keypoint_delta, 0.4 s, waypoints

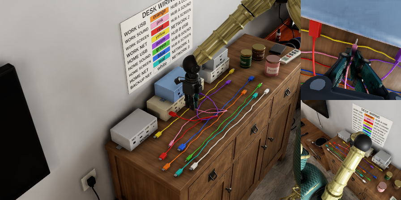R 126 1159 1424, -1 100 0, 65 0 76, 10. Camera 1211, -4 62 79, 100 6 0

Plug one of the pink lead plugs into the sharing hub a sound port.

R491501506507501508495500493
